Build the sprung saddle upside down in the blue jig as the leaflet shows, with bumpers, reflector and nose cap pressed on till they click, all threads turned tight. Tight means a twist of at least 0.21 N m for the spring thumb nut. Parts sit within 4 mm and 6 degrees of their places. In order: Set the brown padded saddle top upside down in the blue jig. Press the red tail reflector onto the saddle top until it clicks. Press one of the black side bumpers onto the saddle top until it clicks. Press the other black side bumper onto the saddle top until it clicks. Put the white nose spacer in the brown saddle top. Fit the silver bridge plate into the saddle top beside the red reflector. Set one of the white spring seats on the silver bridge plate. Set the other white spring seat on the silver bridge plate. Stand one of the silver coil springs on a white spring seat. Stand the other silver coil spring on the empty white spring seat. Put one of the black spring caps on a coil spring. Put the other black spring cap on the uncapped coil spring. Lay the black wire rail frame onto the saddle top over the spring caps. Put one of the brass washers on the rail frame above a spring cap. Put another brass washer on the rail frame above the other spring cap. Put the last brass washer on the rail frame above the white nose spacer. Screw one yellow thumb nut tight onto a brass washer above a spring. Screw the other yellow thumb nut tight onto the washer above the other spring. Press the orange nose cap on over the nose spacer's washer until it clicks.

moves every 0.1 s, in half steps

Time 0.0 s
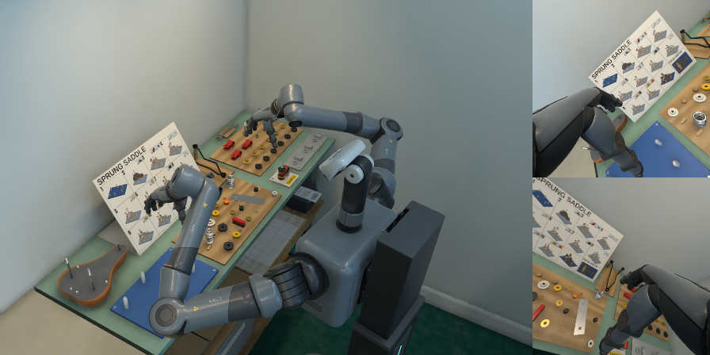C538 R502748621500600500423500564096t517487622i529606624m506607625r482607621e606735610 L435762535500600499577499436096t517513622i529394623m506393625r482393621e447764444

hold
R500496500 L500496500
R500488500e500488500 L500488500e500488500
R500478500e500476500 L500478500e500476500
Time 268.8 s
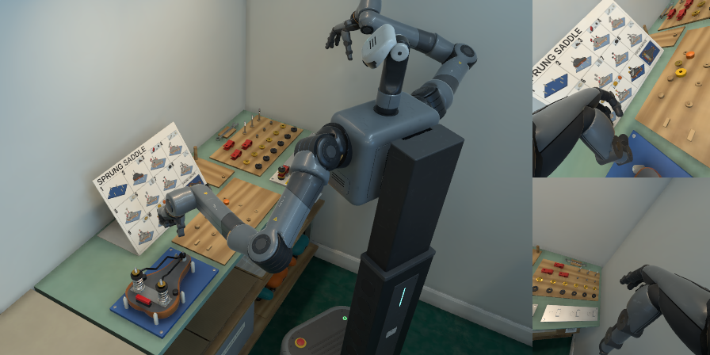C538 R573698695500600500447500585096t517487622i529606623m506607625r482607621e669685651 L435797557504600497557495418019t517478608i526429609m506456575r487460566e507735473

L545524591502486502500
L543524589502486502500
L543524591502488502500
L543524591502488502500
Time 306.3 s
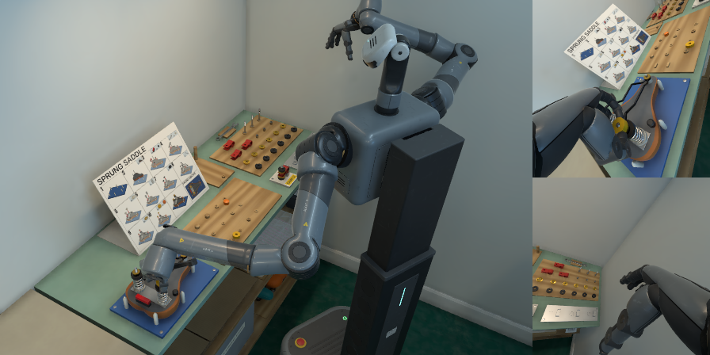C538 R574698695499600500447500585096t517487622i529606623m506607625r482607621e669685651 L431791493501600499536499407010t517473607i525437608m506456568r487460560e522730464

L499498506502612500500
L499498506500612498500m500500497r500499498
L501498506500610498500
L501498506500580498500t501497499i500504499m500500499r500499500
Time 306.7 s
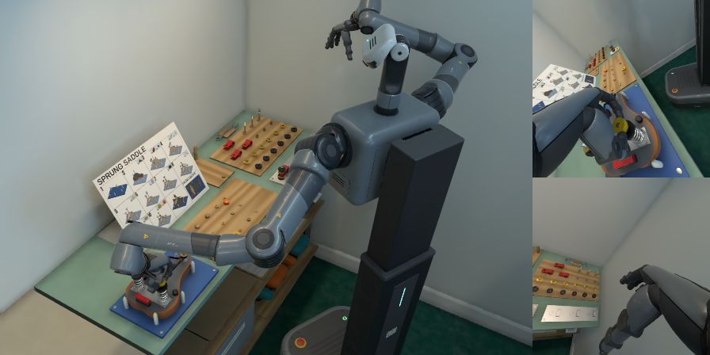C538 R573698695500600500447500585096t517487622i529606623m506607625r482607621e669685651 L431791494501600499454500411010t517473608i525437609m506456565r487459557e502726471

R502500502 L499498504500538498500t500501500i500499500m500500502r500501501
R502500500 Lm500500502
L502498500t499502500i500499500
Lt500502500i500498500
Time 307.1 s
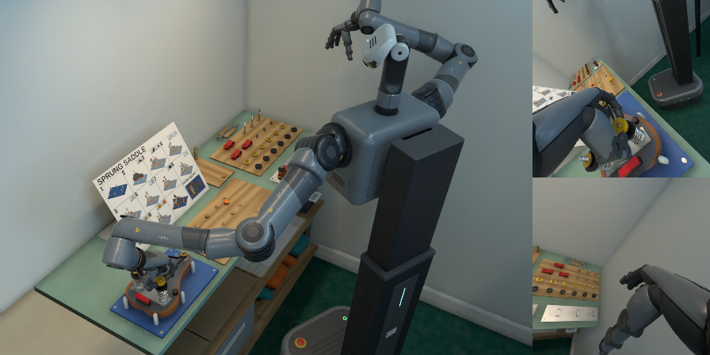C538 R574698695500600500447500585096t517487622i529606623m506607625r482607621e669685651 L431791494501600499440500420012t517475608i526435609m506456566r487460558e498726474

Lt500504501i501496500
Lt501505500i501494500m500500504r500500504
Lt500503500i500496500m500500506r500500505
L500500500500490500500t500500499m500500506r500500506
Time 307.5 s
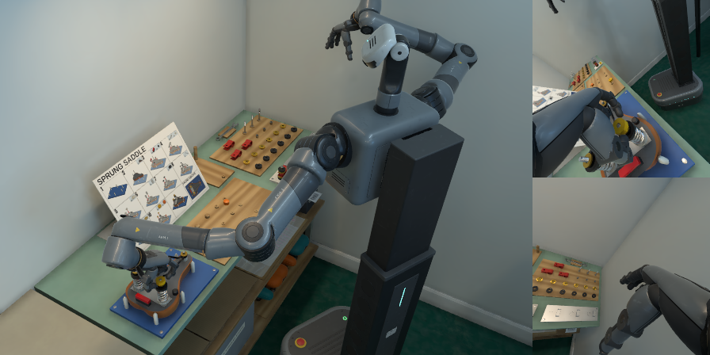C538 R574699695500600500447500585096t517487622i529606623m506607625r482607621e669685651 L431791494501600499440500420020t517480608i526429609m506457569r487460561e498726474

L498500500500450502500m500500505r500500505
L498500500500412502500e570516464
L499498496500394500500
L499498494500392500500
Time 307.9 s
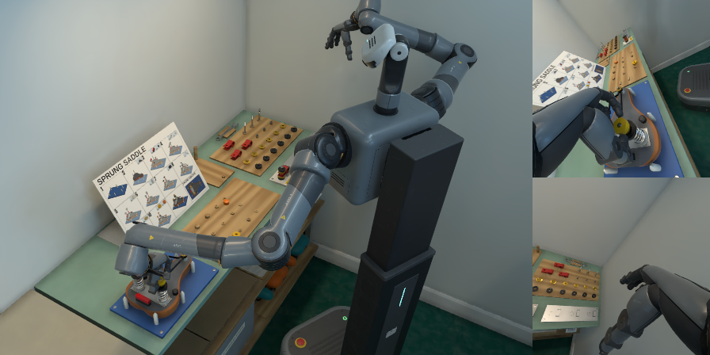C538 R573698695500600500447500585096t517487622i529606623m506607625r482607621e669685651 L430791494502600499491499400019t517478608i526429609m506457574r487460566e510728468

L499498494500392502500
L501500496500392502500
L501500496500392502500m500500501e597534501
L501500496500392502500
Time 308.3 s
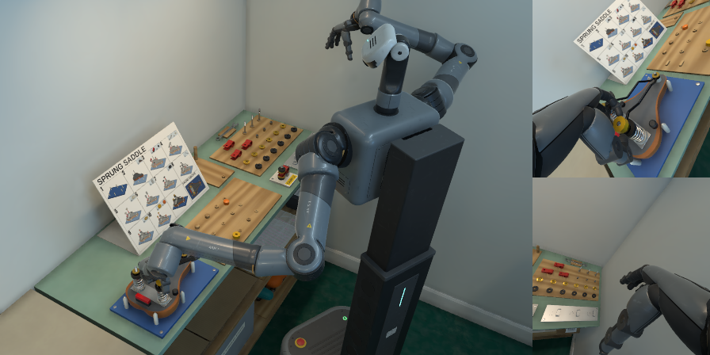C538 R573698695500600500447500585096t517487622i529606623m506607625r482607621e669685651 L430791493503600499566498425019t517478608i526429609m506457574r487460566e531733464

L502500498501390504500e573558534
L504500499501390504500
L502498502500390502500
L502498502498392502500t500497500i499504500
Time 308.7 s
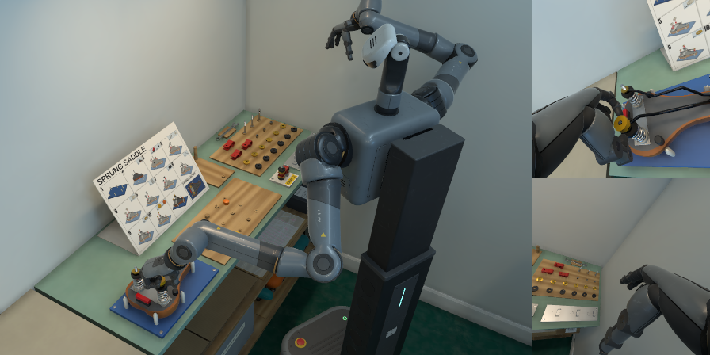C538 R574698695500600500447500585096t517487622i529606623m506607625r482607621e669685651 L431791492501600502600499498018t517478608i526429609m506457575r487460566e542748475

L502500502498392500500t500491500i499509500
L502502502498402500500t501499500i500501500
L502502502498446500500t501496499i500503498m500500498r500499499
L500500502498502500500t502494498i500505497m500500497r500500497
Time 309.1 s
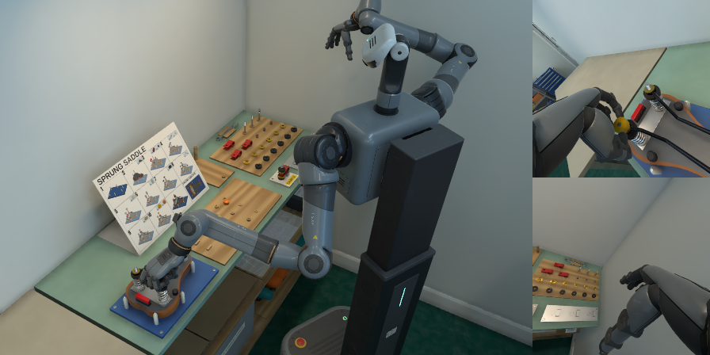C538 R573699695500600500447500585096t517487622i529606623m506607625r482607621e669685651 L431791493500600502582499558013t517475608i526433609m506457575r487460566e539760490

R502498498 L498500498498556500500t501491497i500508496
L498500498500594500500m500500497r500500497
L498500498500608500500t500492497i499507497m500500497r500500497
L496500499500610500500m500500497r500500497
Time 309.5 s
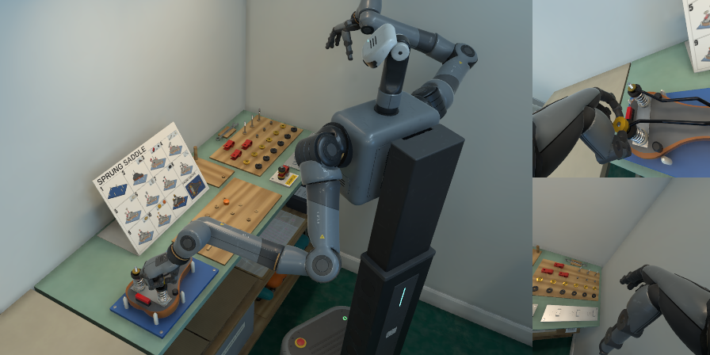C538 R574698695500600500447500585096t517487622i529606623m506607625r482607621e669685651 L431791493501600501600499502009t518471607i526435608m506456571r487460562e543749477

L496500501500610500500m500500497r500500497e467406420
L498500500502608500500m500500497r500500497e448420443
L498500500502606500500
L498498502502608500500t502493498m500500497r500499498e418468491
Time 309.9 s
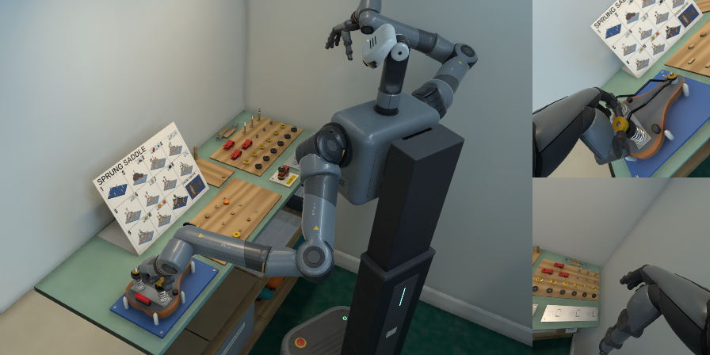C538 R574698695500600500447500585096t517487622i529606623m506607625r482607621e669685651 L431791493501600499571499429009t517471606i526435608m506456567r487460559e532733464

L499498504502610498500
L499498504502612498500
L501498506502612500500i499508498m500499498r500499499
L503498506500606500500t501494498i499506498
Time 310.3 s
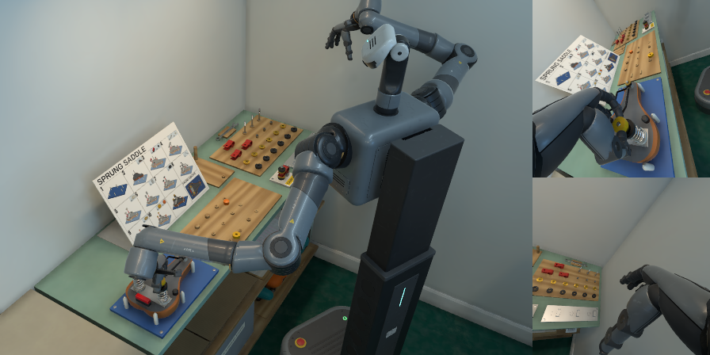C538 R573698695500600500447500585096t517487622i529606623m506607625r482607621e669685651 L430791494501600500494500400009t517471607i526435608m506456565r487459558e511729467

L503498504500572498500t501498499i500502499m500500499
L500498502500532498500t500500499i500499500m500501501r500501501
Lt500501500i500498500
L502498502t499502500i500498500
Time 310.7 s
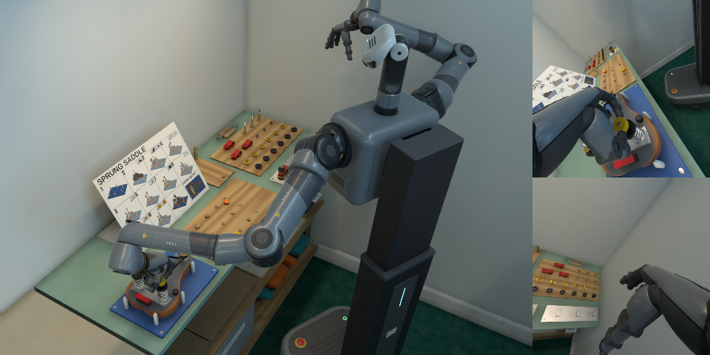C538 R573698695500600500447500585096t517487622i529606623m506607625r482607621e669685651 L430791494501600500462500407011t517473607i526434608m506456565r487459558e503727471

Lt499503500i500498499
Lt499504501i500497500
hold
Lt500502500m500500502r500500501
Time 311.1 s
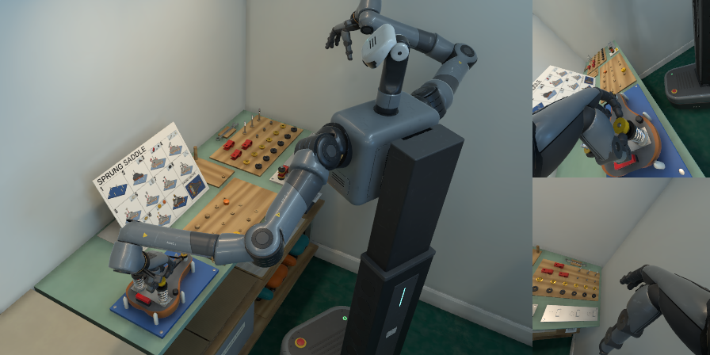C538 R573698695500600500447500585096t517487622i529606623m506607625r482607621e669685651 L431791494501600499462500407016t516477608i526431608m506457565r487459558e503727471

L500500498500478500500t501501499i500499500m500500505r500501504
L497500496500432500500i500499500m500500506r500501506
L499500494500398500500t501501500i500499501m500500506r500501506e588514466
L501498494500386500500i500499501m500500505r500500505
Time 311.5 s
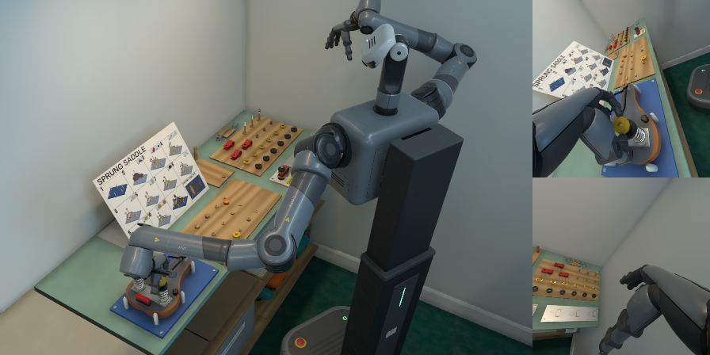C538 R573698695500600500447500585096t517487622i529606623m506607625r482607621e669685651 L430791494502600499506499400018t517478607i526430608m506457571r487460564e514729467

L501498496500386502500
L502500498500388502500e601534498
L502500498500390502500m500499501e593552517
L502500498500390502500
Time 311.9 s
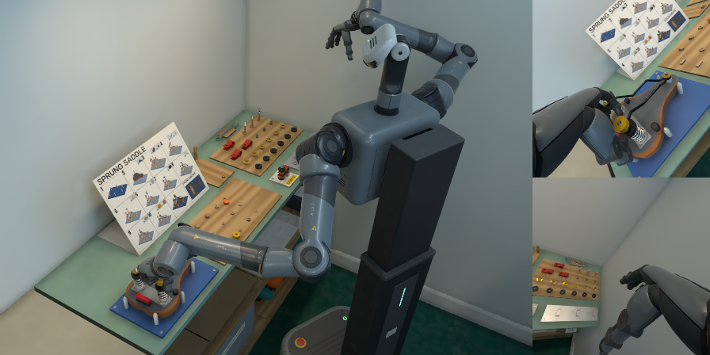C538 R574698695500600500447500585096t517487622i529606623m506607625r482607621e669685651 L431791493503600500578498438019t517478607i526429609m506457574r487460566e534736465

L502500500500388502500e560574554
L502500502498388502500
L504500501498386502500t500496500i500504500
L502500502498384502500t500491500i499510500
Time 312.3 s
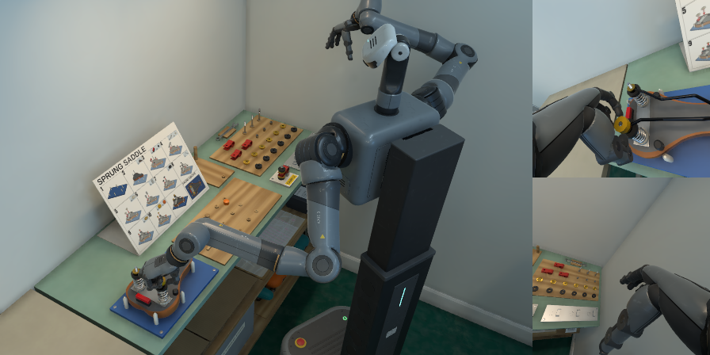C538 R574698695500600500447500585096t517487622i529606623m506607625r482607621e669685651 L431791492501600502598499518018t517478607i526430609m506456575r487460566e543753480

L503502504498400500500t500499500i500501499
L503502504498450500500t501497499i500503498m500500498r500500499
L500502502498504500500t502494498i500504497m500500497r500500497
L498502498498558498500t501492497i499507497
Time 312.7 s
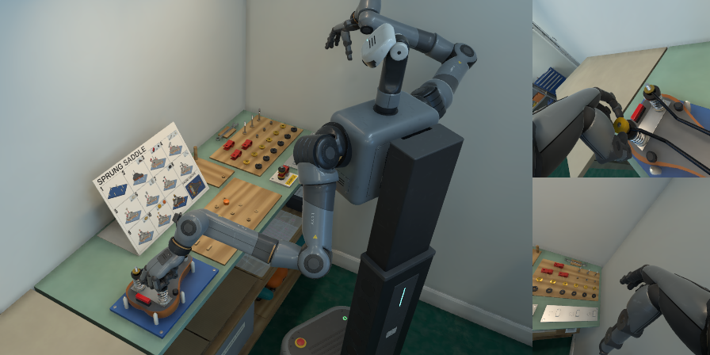C538 R573699695500600500447500585096t517487622i529606623m506607625r482607621e669685651 L431791493500600502584499555011t517474607i526435608m506456573r487460565e540760490

L495500497498592498500m500500497r500500497
L497500496500604500500t500492498i499507498m500500497r500500497
L498500498502606500500m500500497r500500497
L498500500502608500500i499508497m500500497r500500497
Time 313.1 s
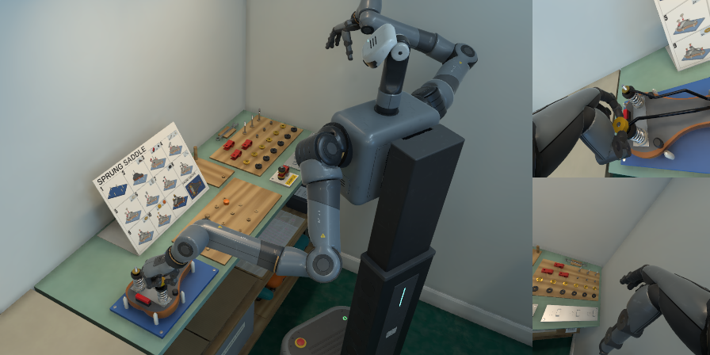C538 R574698695500600500447500585096t517487622i529606623m506607625r482607621e669685651 L431791493501600500599499484010t517472607i526435608m506456570r487460562e542745473

L498502500502608500500m500500497r500500497e449416438
L498502500500606498500
L498500502500606498500m500500497r500499498e418468489
L498500502502608500500
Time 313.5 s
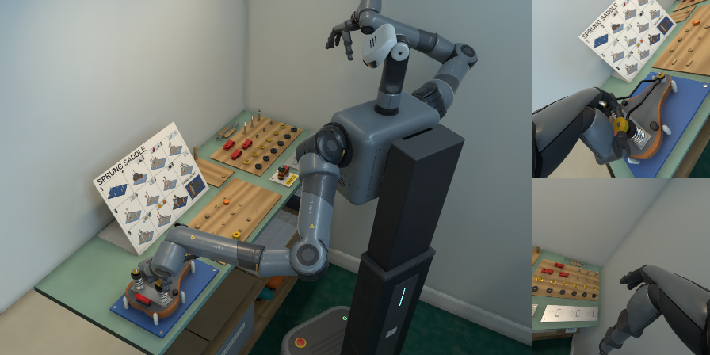C538 R574698695500600500447500585096t517487622i529606623m506607625r482607621e669685651 L431791493502600499557498418010t517472607i526435608m506456566r487460559e528732464

L499500504504608499500
L499500506502608498500m500499498r500499499
L501498506500596498500t501495498i500505498
L501498504500556498500t500499500i500501500m500500501
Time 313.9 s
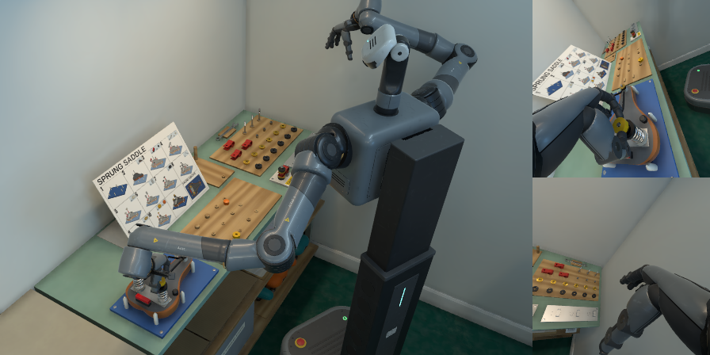C538 R573698695500600500447500585096t517487622i529606623m506607625r482607621e669685651 L430791494501600499483500401010t517472607i526435608m506455564r487458557e508729469

L500498502500522500500t500501500i500499500r500501501
Lt500501500i500498500m500501501
Lt500502500i500497500
L500500502t500503500i500497500
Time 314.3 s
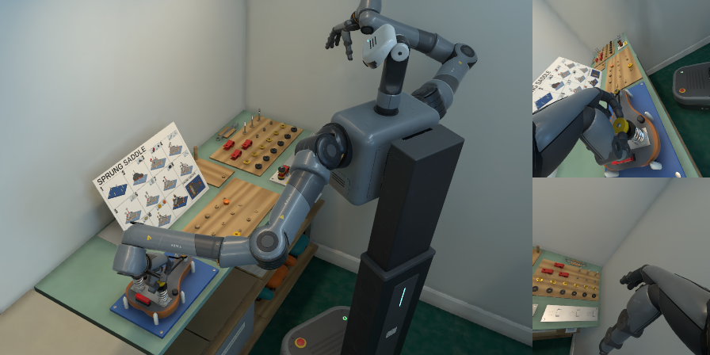C538 R574698695500600500447500585096t517487622i529606623m506607625r482607621e669685651 L430791494501600500474500403013t517474608i526433608m506456565r487459558e506728470

Lt500504500i500497500
Lt500504500
L502500500500498500500t500502500i500498500m500500502r500500502
L500500498500466500500m500500506r500500505
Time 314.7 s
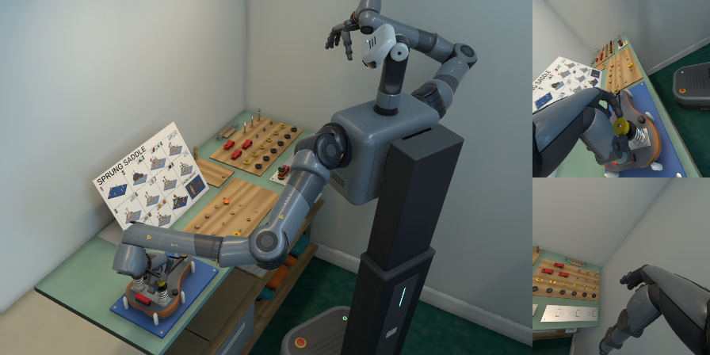C538 R573698695500600500447500585096t517487622i529606623m506607625r482607621e669685651 L430791494501600499474500403018t517478608i526430608m506456565r487459559e506728470

L498500498500422500500m500501507r500501506
L501500496500398500500t501500500m500500506r500500505e593512469
L503498494500392500500m500500504r500500504
L503500494500390502500m500500503e600526492
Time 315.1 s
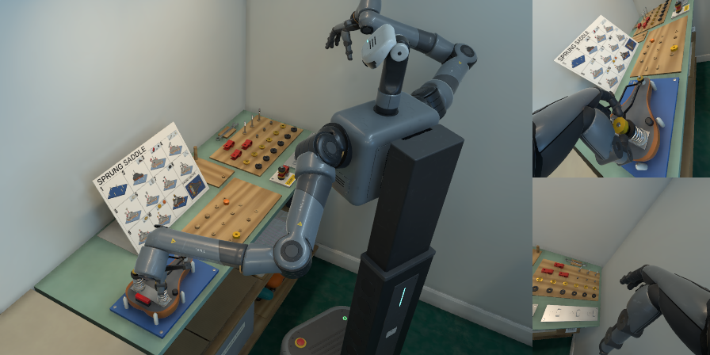C538 R574698695500600500447500585096t517487622i529606623m506607625r482607621e669685651 L430791493503600499541498409019t517478608i526430608m506456573r487460565e523731464

L501500496500388502500m500500502e595548513
L502500500500390502500e581556529
L502500500498390502500t500499500
L502498500498390502500t500493500i500506501e544580569
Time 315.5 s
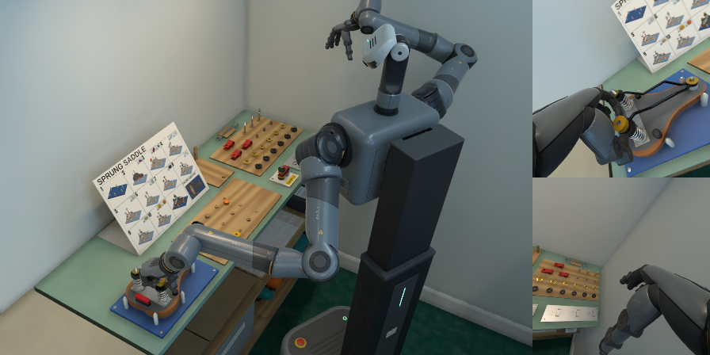C538 R573698695500600500447500585096t517487622i529606623m506607625r482607621e669685651 L431791492503600501595498469019t517478608i526430608m506456575r487460566e540742470

L502498502498392502500t500491500i499508501
L500500502498426502500t500497499i500502499
L500502502498478502500t501497498i500503497m500500497r500500497
L498502500498534500500t502494497i500506496
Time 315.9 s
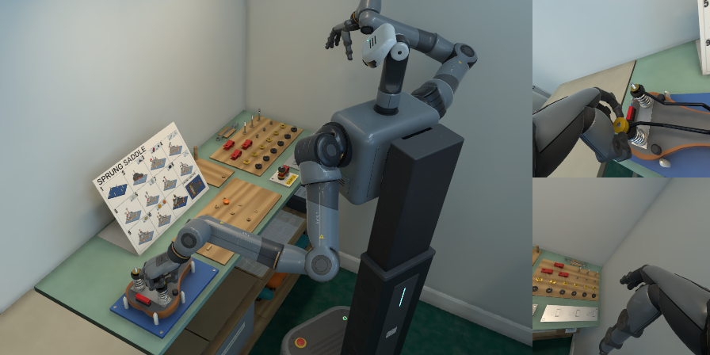C538 R573699695500600500447500585096t517487622i529606623m506607625r482607621e669685651 L431791493500600501598499520012t517474607i526433608m506456574r487460566e543754482

L498500498500578500500t501495498i500504498m500500497r500500497
L498500498500600500500t500496499i500503499m500500497r500500497
L498500498500606500500t500495499i500504499m500500497r500500497e458414431
L498502500500606498500t500495498i500505498m500500497
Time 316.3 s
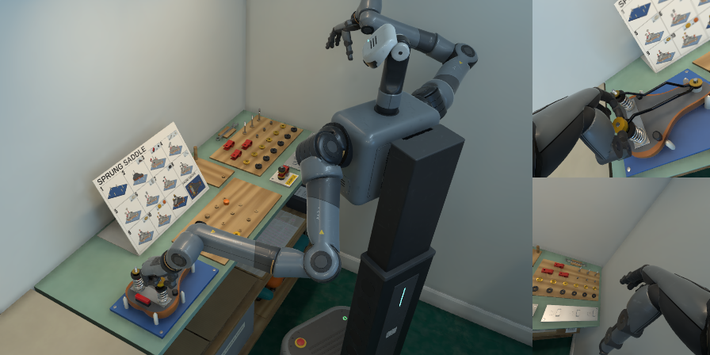C538 R574698695499600500447500585096t517487622i529606623m506607625r482607621e669685651 L431791493501600500589499455011t518472607i526434608m506456570r487460562e538738467

L496500503502604498500t500495498m500500497r500500497e426456478
L497498505502606500500t500492498i499508498m500500497
L497498505502606500500m500500497r500499497
L497498506502608500500m500500497
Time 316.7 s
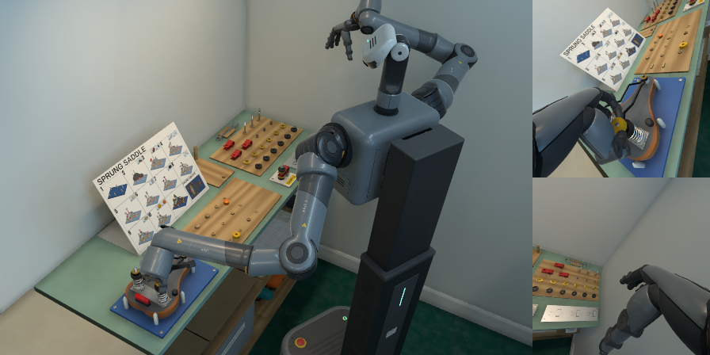C538 R573698695500600500447500585096t517487622i529606623m506607625r482607621e669685651 L431792493502600499531499405009t517472607i526436608m506456566r487459559e521731465

L499498508502608498500t501491497
L499498508502606498500m500499498r500499499
L499498508502606498500t501492497r500499499
L499498508500578500500t501496499i500503499
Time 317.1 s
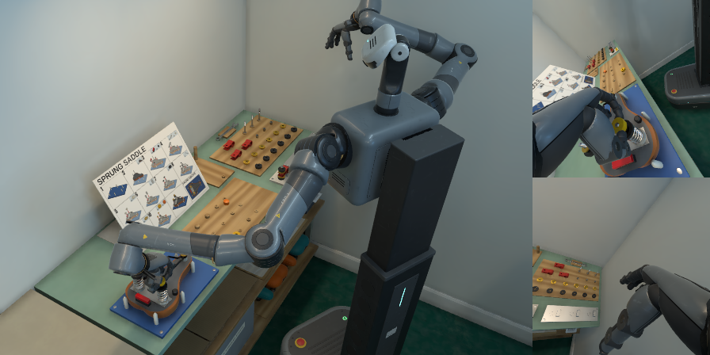C538 R573698695500600500447499585096t517487622i529606623m506607625r482607621e669685651 L431792494501600499454500411009t517472607i525436608m506455564r487458557e501727472

L499498506500536500500t500501500i500500499m500501501r500501501
R502500502 L499498506500512500500i500499500r500501501
L499498504t499502500i500499500
Lt499502500i500498500
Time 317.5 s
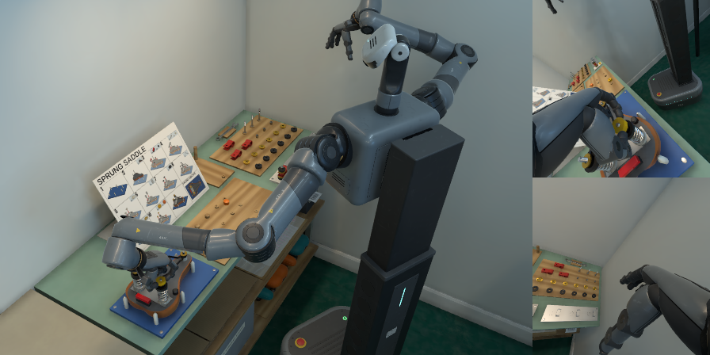C538 R574698695500600500447500585096t517487622i529606623m506607625r482607621e669685651 L431791494501600499440500420011t518473607i526435608m506456565r487459558e498726474

Lt499504500i501496499
Lt499505501i500494500m500500505r500501504
R500500500 Lt499505501m500500506r500501505
L502500498500486498500t500502500i500498501m500501507r500501506
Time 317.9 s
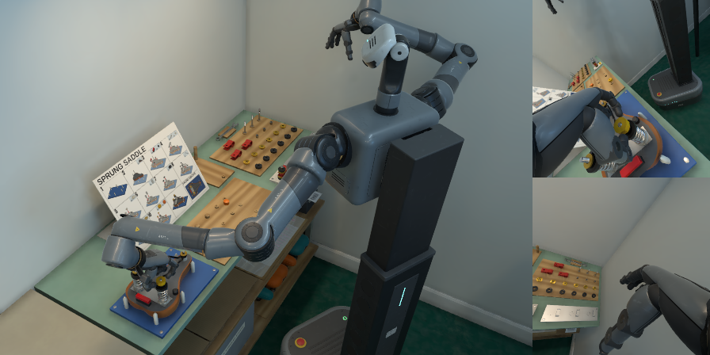C538 R574698695500600500447500585096t517487622i529606623m506607625r482607621e669685651 L430791495501600499439500420019t517479608i526429608m506457568r487460561e497726474

L498500498500448500500m500500506r500500505
L496500499500414500500r500500504e566514467
R500500498 L499498496500398500500
L501498494500396502500m500499501
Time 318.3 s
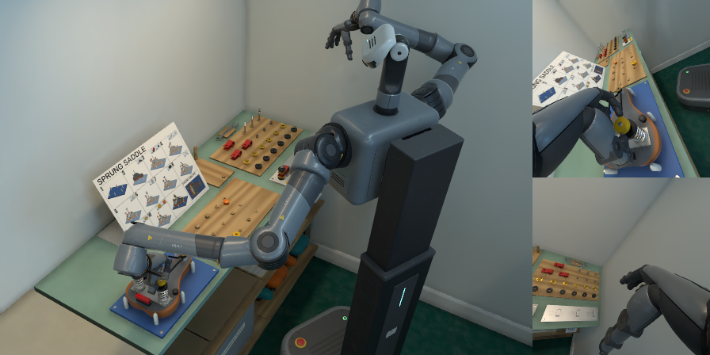C538 R573698695500600500447500585096t517487622i529606623m506607625r482607621e669685651 L430791494502600499490499401019t517479608i526429609m506457574r487460566e509729469

R502500502 L501500496500396502500
L501500496500398502500
L501500496500396502500e594520491
L502500498500396502500e586542512
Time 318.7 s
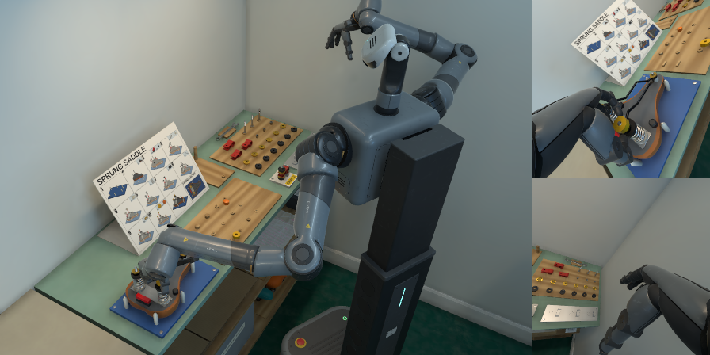C538 R574698695500600500447500585096t517487622i529606623m506607625r482607621e669685651 L430792493503600500563498422020t517479608i526429609m506456575r487460566e529733464

L502498498500396502500e575556532
L502498500500398502500
L502500500498398502500e541578565
L504502501498396502500t501496500i500504500
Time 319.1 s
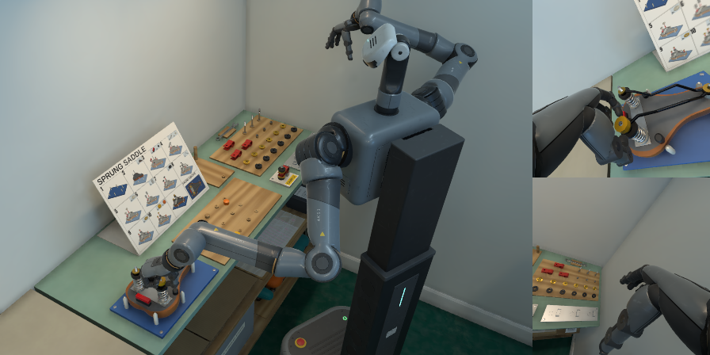C538 R574698695500600500447500585096t517487622i529606623m506607625r482607621e669685651 L431791492502600501599498488020t517479608i526429609m506456575r487460566e542747474

L504500501498396502500t500490500i499509500
L502500502498410500500t500497500i500501500
L500500502t500497499i500502499m500500499r500500499
L498502502498508500500t502495498i500503498m500500497r500500497
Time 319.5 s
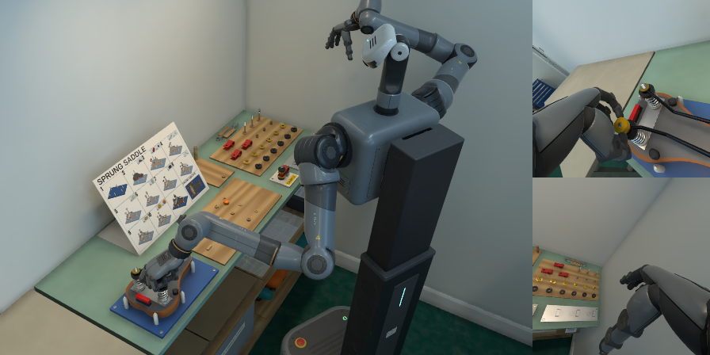C538 R574698695500600500447500585096t517487622i529606623m506607625r482607621e669685651 L431791493500600502589499546013t517475608i526433609m506456575r487460566e541759488

L498502498498558500500t501492497i499507497
L498500498500590500500m500500497r500500497
L496500501500602500500t501492497i500508497m500500497r500500497
L496500501500606500500t501492498m500500497
